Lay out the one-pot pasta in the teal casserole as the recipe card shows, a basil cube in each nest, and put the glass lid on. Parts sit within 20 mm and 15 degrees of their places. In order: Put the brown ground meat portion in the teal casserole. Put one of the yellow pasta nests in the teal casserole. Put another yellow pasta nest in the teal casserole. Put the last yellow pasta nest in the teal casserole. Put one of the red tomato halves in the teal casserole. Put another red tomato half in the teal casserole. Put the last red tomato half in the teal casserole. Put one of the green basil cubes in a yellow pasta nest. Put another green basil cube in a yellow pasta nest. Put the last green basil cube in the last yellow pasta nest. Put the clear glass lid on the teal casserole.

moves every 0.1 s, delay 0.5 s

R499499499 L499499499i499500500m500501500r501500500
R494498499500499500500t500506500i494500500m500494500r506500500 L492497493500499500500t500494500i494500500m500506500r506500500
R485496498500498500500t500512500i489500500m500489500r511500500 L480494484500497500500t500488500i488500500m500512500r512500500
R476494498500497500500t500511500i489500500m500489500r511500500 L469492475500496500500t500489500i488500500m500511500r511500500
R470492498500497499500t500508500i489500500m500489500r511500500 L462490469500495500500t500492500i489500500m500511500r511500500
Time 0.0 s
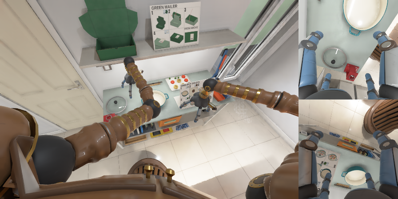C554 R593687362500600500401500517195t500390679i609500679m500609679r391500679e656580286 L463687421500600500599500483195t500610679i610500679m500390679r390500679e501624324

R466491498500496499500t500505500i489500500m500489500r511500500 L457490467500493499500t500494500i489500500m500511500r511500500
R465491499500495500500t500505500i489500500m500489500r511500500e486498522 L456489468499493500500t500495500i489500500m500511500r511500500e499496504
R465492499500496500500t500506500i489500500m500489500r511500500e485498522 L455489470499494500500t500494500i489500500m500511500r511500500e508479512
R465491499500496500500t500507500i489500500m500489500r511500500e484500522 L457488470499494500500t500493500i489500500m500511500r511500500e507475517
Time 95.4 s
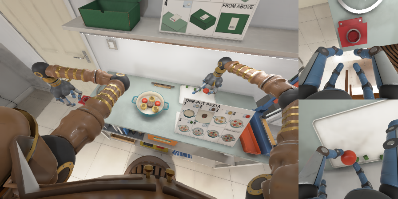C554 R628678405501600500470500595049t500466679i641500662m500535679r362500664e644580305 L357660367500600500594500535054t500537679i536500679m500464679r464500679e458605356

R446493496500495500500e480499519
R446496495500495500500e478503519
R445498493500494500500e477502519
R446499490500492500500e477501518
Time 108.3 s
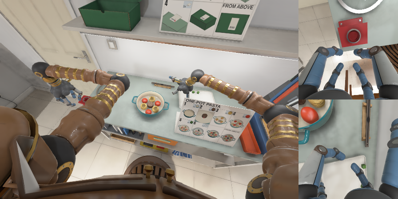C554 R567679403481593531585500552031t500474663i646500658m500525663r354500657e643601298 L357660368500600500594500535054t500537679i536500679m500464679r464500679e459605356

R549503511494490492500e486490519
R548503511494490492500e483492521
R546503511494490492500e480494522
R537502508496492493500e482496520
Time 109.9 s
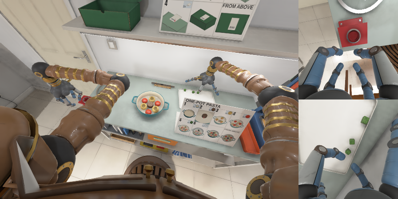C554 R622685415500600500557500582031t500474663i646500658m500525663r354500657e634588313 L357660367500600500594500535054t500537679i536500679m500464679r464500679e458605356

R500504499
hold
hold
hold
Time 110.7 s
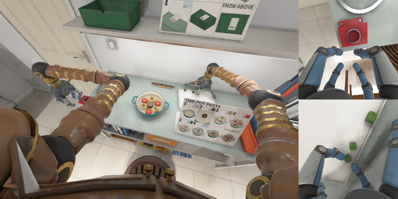C554 R622697415500600500557500582031t500474663i646500658m500525663r354500657e629595315 L357660367500600500594500535054t500537679i536500679m500464679r464500679e458605355

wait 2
Rt500505500m500495500
hold
Rt500505500m500494499
Rt500505500m500494499
Rt500505500m500495500
Rt500505500m500495500
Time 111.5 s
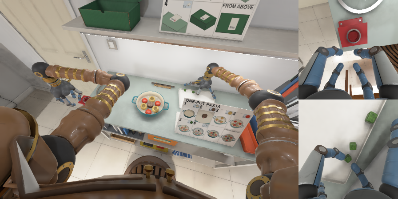C554 R622697415500600500557500582031t500475663i646500658m500525663r354500657e629595314 L357660367500600500594500535054t500537679i536500679m500464679r464500679e458605355

Rt500505500m500495500
Rt500501499m500498498
Rt500501498i496500504m500497497r503500503
Ri493500506r505500504
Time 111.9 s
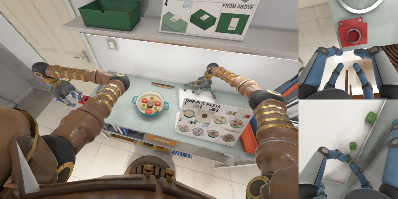C554 R622697415500600500557500582016t500482663i646500658m500518663r354500657e629595314 L357660367500600500594500535054t500537679i536500679m500464679r464500679e458605355

R499496498r505500504e496497505
R499490498i497500503r504500504
R500483499i496500503r506500505
R501477499
R500474498i498500501r503500502
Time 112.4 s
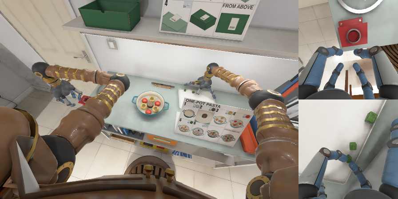C554 R622697415500600500557500582012t500484663i645500658m500516663r354500658e629595314 L357660367500600500594500535054t500537679i536500679m500464679r464500679e458605355

R500475498i498500501
R499481499e499490503
Ri498500501r502500501
R500498499
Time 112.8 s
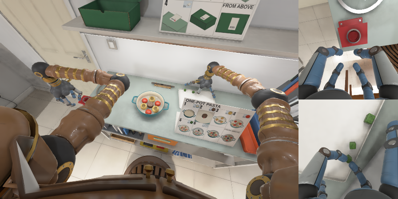C554 R621694415500600500557500582013t500484663i639500663m500516663r360500662e631592314 L357660367500600500594500535054t500537679i536500679m500464679r464500679e458604355

hold
hold
R485496502500499500500
R470493506
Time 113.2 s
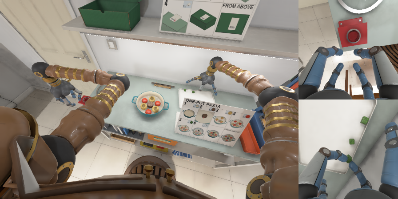C554 R621683415500600501557499582013t500484663i635500666m500516663r364500666e634587313 L357660367500600500594500535054t500537679i536500679m500464679r464500679e458605356

R458492508500498500500e480497517
R452491509501497500500e479496518
R449489509501497500500e476497520
R450489506500497500500e475498519
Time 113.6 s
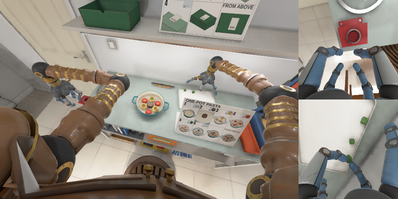C554 R621683415500600500557500582013t500484663i634500667m500516663r366500667e634587313 L357660367500600500594500535054t500537679i536500679m500464679r464500679e458605355

R450490498500497501500e481499514
R450492491500497501500e487499508
R452494484500497501500e490500507
R453496479500497501500e493502504
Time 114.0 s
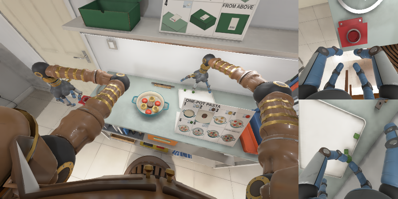C554 R605680419500600501554499584013t500484663i634500667m500516663r366500667e628585318 L357660367500600500594500535054t500537679i536500679m500464679r464500679e458605355

R454498478500497501500t500502498m500498499e493503503
R453499477500497501500e490505505
R453499477500497501500e488504507
R453499476500496501500e486504508
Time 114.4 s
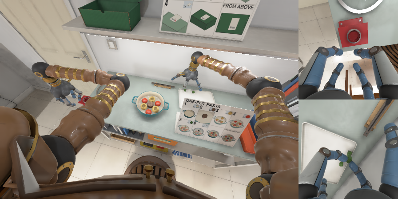C554 R583676419500600501551499586013t500484663i634500667m500516663r366500667e622584323 L357660367500600500594500535054t500537679i536500679m500464679r464500679e459605355

R455499474500496501500e487504507
R457499472500497501500e488504506
R459500468499497501500e488505506
R461500465499497501500e489505505
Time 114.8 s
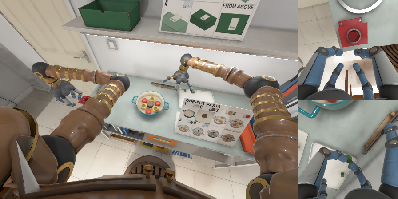C554 R564676412499600501547499588013t500484663i634500667m500516663r366500667e620584325 L357660367500600500594500535054t500537679i536500679m500464679r464500679e459605355

R464499462500497501500e492505503
R466499460500497501500e492505503
R469500458499497501500e492506503
R473500459499497501500e494506502
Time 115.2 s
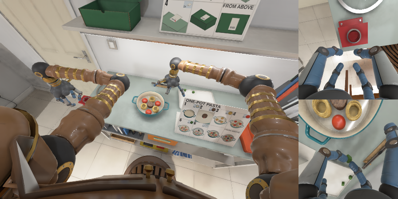C554 R541675400499600502542499591013t500484662i634500667m500516663r366500667e616585327 L357660367500600500594500535054t500537679i536500679m500464679r464500679e459605355

R480499465500498501500e495506501
R487499474e496504501
R494499486499499500500
hold
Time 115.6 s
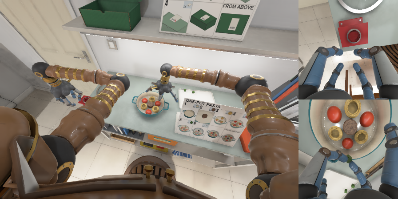C554 R524676384498600502538499592013t500484662i634500667m500516663r366500667e613586329 L357660367500600500594500535054t500537679i536500679m500464679r464500679e459605355

R501499499
R501499499500500501500
hold
R501502499
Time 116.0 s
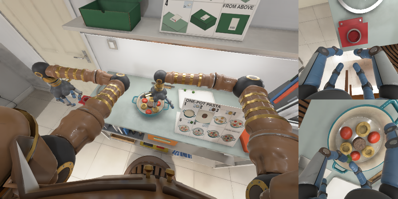C554 R514676369497600502535499594013t500484662i634500667m500516663r366500667e612588329 L357660368500600500594500535054t500537679i536500679m500464679r464500679e459605356

R501515498
R501528498
R501531498e495515498
R502527499
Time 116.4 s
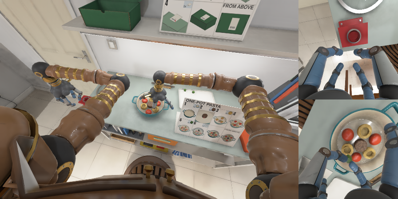C554 R514675368497600501535500594013t500484662i634500667m500516663r366500667e612588329 L357660367500600500594500535054t500537679i536500679m500464679r464500679e459605355

R501519499
R501511498
R501504499t500501499m500497497
hold
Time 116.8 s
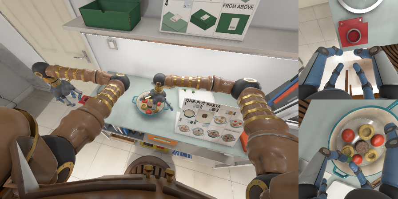C554 R514682368497600501535500594013t500484662i634500667m500516663r366500667e611592329 L357660368500600500594500535054t500537679i536500679m500464679r464500679e459605356

hold
hold
hold
hold
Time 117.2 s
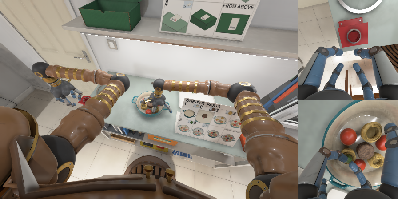C554 R514691368497600501535500594013t500484662i634500667m500516663r366500667e610596328 L357660367500600500594500535054t500537679i536500679m500464679r464500679e459605355

R501500499
hold
hold
hold
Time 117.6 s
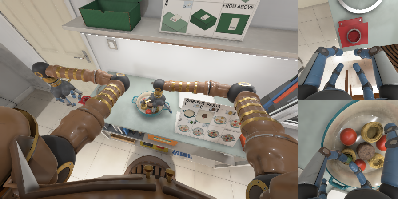C554 R514692368497600501535500594013t500483663i634500667m500516662r366500667e610596328 L357660367500600500594500535054t500537679i536500679m500464679r464500679e459605356

Rt500501500m500499500
Rt500499500m500499500
Rm500501500
Rt500498500m500502500
Rt500496500i503500498m500505500r497500498
Rt500495500i507500495m500506500r493500495
Rt500496500i509500494m500505500r491500493
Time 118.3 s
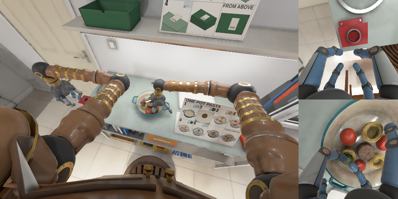C554 R514692368497600501535500594013t500483663i634500667m500516662r366500667e610597327 L357660367500600500594500535054t500537679i536500679m500464679r464500679e459605356

Ri508500494r492500494
Ri505500496r494500495
hold
R504496505500499500500i502500498
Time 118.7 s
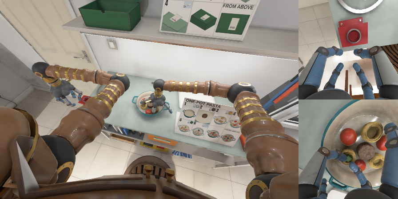C554 R514692368497600501535500594017t500481663i634500666m500518662r366500667e610597327 L357660367500600500594500535054t500537679i536500679m500464679r464500679e459605356

R509490516500498500500r497500497
R513483527500497500500e500488504
R516479536500495500500i503500497e497483507
R519477540500494499500e497482507
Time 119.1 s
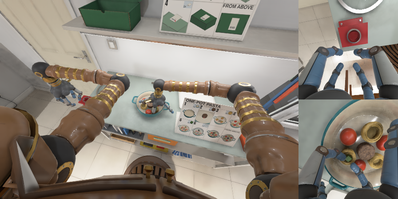C554 R514692368497600501535500594026t500477663i644500660m500523662r355500658e610597327 L357660367500600500594500535054t500537679i536500679m500464679r464500679e459605356

R520476540500495499500e496485506
R523475537501495500500e500484504
R527474534501494500500e502483503
R534478529500493499500e505487500
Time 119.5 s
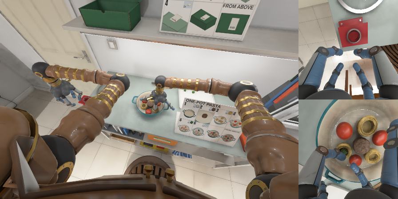C554 R517688375497600501532500595026t500477663i643500660m500523663r357500661e610594328 L357660368500600500594500535054t500537679i536500679m500464679r464500679e459605356

R541485525500493499500e509491497
R545493522501493500500e512494495
R546497522501493500500
R546499522500492499500r496500496
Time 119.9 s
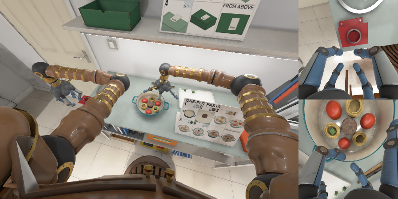C554 R526678393497600501523500597026t500477663i644500660m500523663r357500660e610585330 L357660367500600500594500535054t500537679i536500679m500464679r464500679e459604355

R546502522500492499500
R545504522501493499500e501502499
R545507522501493499500r497500497e497501502
R546510518501493499500
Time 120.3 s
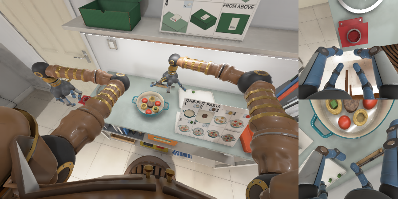C554 R543671405497600500512500599026t500477663i644500660m500523663r357500660e615580329 L357660367500600500594500535054t500537679i536500679m500464679r464500679e459604355

R547512510501493499500
R548513503501493499500r497500497
R550512498501494499500e511507491
R549511494501494499500e513504490
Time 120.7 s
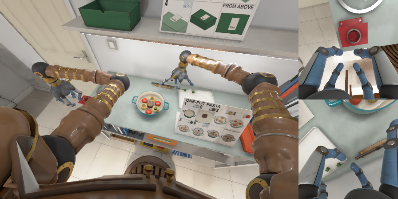C554 R564672415498600500500500600026t500477663i644500660m500523663r357500660e618581327 L357660367500600500594500535054t500537679i536500679m500464679r464500679e459605355

R548510491501494499500r497500497e514505489
R542510490500495499500e511507489
R533507492500497499500r497500497e507505492
R520504494500498499500r497500497
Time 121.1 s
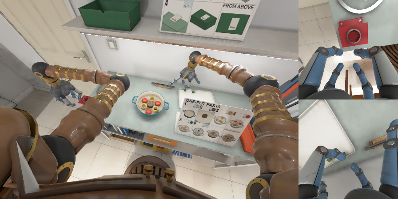C554 R585678420499600500489500599026t500477663i644500660m500523663r358500661e621584324 L357660367500600500594500535054t500537679i536500679m500464679r464500679e459604355

R508501497r497500497
Rr497500497
Rr497500497
Rr496500496
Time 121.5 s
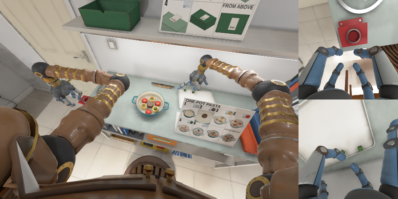C554 R605683418499600500480500598026t500477663i644500660m500523663r360500663e629585318 L357660367500600500594500535054t500537679i536500679m500464679r464500679e458605356

hold
Rr494500495
R499498498
hold
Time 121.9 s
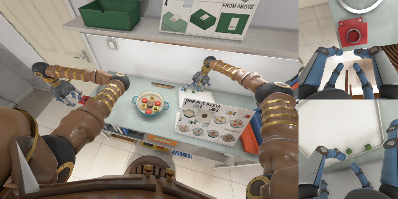C554 R611684416500600500478500597026t500477663i644500660m500523663r362500664e630586317 L357660367500600500594500535054t500537679i536500679m500464679r464500679e458604355

R499499499r495500496
Rr495500496
Rr495500496
R500501498t500497500m500503500r496500496
R499511498r497500497
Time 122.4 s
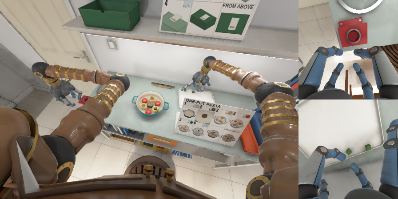C554 R610684416500600500478500598026t500477663i644500660m500523663r362500664e630585317 L357660367500600500594500535054t500537679i536500679m500464679r464500679e458604355

R499522499
R499524499
R500519499
R500513499501500500500
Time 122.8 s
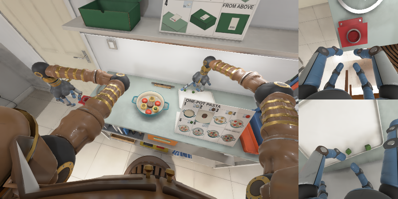C554 R610684416500600500478500598026t500477663i644500660m500523663r357500660e630586317 L357660367500600500594500535054t500537679i536500679m500464679r464500679e458604355

R499509498
R500504498
R500500499
hold
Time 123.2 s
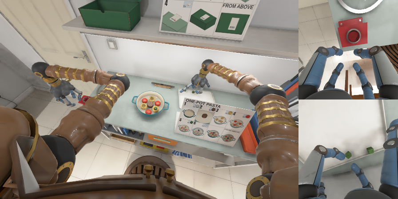C554 R610691416500600500478500598031t500474663i644500660m500526663r354500658e628591317 L357660367500600500594500535054t500537679i536500679m500464679r464500679e458604356

hold
Rt500505500i502500498m500495500
hold
Rt500505500m500495500
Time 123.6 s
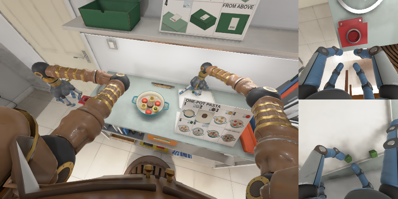C554 R610697416500600500478500598032t500474663i644500660m500526663r354500658e626593317 L357660367500600500594500535054t500537679i536500679m500464679r464500679e458604355

Rt500505500i503500497m500495500
Rt500505500m500495500
Rt500505500m500495500
Rt500505500m500495500
Rt500503500m500498500
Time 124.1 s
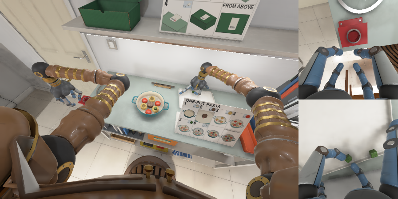C554 R610697416500600500478500598025t500478663i643500661m500523663r354500658e626593317 L357660367500600500594500535054t500537679i536500679m500464679r464500679e458604355

Rt500502498i503500498m500497497r502500502
Ri501500499r506500505
R500497499i499500501r507500506
R500491499i496500503r506500505e497494504
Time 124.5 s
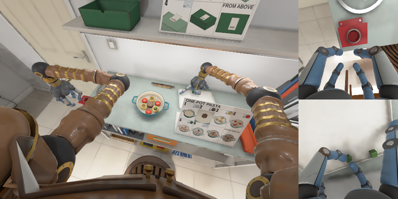C554 R610697416500600500478500598013t500484663i642500661m500517663r354500658e626593317 L357660367500600500594500535054t500537679i536500679m500464679r464500679e458604355

R500483498r506500504
R499477498
R500474499i496500503r503500502
R500475499
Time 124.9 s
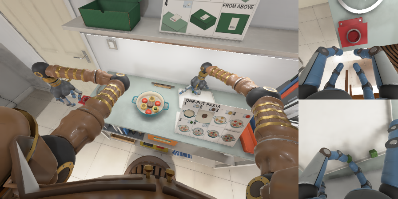C554 R610697416500600500478500598012t500484663i643500660m500517663r358500661e626593317 L357660367500600500594500535054t500537679i536500679m500464679r464500679e458604355

R500482498i496500503
R500491499
hold
R499499499
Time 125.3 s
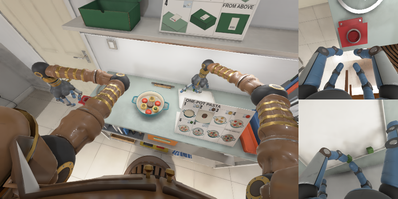C554 R610689416500600501478499598012t500484663i639500663m500517663r365500666e629589317 L357660367500600500594500535054t500537679i536500679m500464679r464500679e458604355

hold
R492498497500498500500e495498504
R479497493500494500500e495497505
R465495490500489500500e494497506
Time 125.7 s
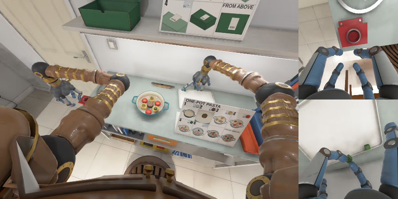C554 R610683416500600500478500598012t500484663i635500666m500517663r365500666e631586316 L357660367500600500594500535054t500537679i536500679m500464679r464500679e458604356

R456494488500486500500
R450493488500485501500
R449493488499485501500e487499510
R450494487499485501500e485498512
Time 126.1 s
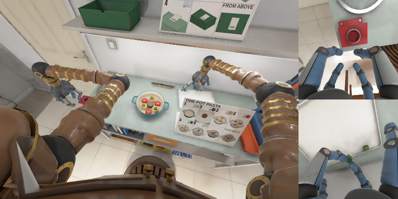C554 R607683416500600500476500597012t500484663i635500667m500517663r365500666e631585316 L357660367500600500594500535054t500537679i536500679m500464679r464500679e458604355

R450494487499484501500e484499512
R449494487499484501500e482501512
R450494487500485501500e480501514
R450495487500485501500e478500515
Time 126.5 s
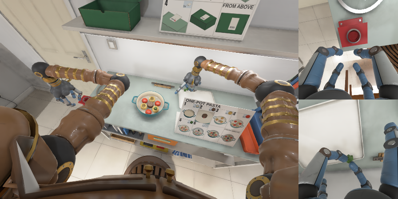C554 R587680411500600500455499590012t500484663i635500667m500517663r365500666e630584318 L357660367500600500594500535054t500537679i536500679m500464679r464500679e458604356

R450496487499484501500e475501516
R449496487499485501500e473502516
R449496487499485500500e472501515
R450496487499484500500e470501515
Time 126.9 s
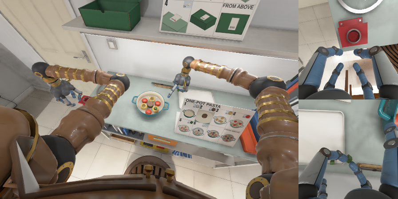C554 R565678406499600499435500576012t500484663i635500667m500517663r365500666e625583322 L357660367500600500594500535054t500537679i536500679m500464679r464500679e459605355

R450496487500485501500e470502514
R450497487500485501500e469502513
R451499487500485501500e465502514
R458499489499487501500
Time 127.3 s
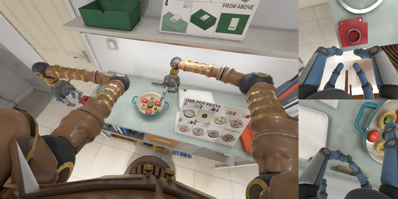C554 R542677401499600498419500559012t500484663i635500667m500517663r365500666e616582328 L357660367500600500594500535054t500537679i536500679m500464679r464500679e459605355

R467499491500490500500
R480499494500493500500
R492499496
hold
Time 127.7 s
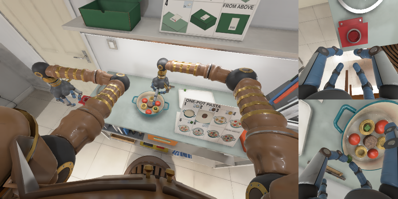C554 R520676396499600497407500538012t500484663i635500667m500517663r365500666e603581335 L357660367500600500594500535054t500537679i536500679m500464679r464500679e459605355

hold
hold
hold
R501514499
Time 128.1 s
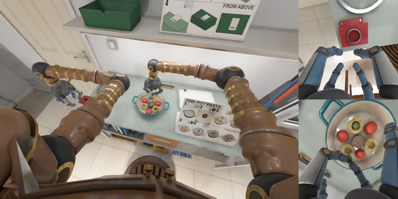C554 R507676394500600497403501524012t500484663i635500667m500517663r365500666e593582338 L357660367500600500594500535054t500537679i536500679m500464679r464500679e459605355

R502529500e492516499
R502532499t500502498m500498499e491517499
R502526499e494515498
R502519499501501500500
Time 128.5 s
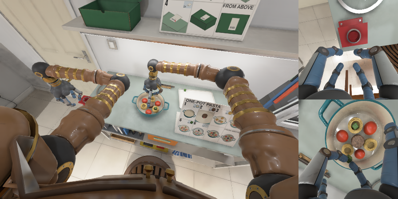C554 R507676394499600496403500525012t500484663i635500667m500517663r365500666e592582339 L357660367500600500594500535054t500537679i536500679m500464679r464500679e459605355

R501511499
hold
R501500498
R501499499
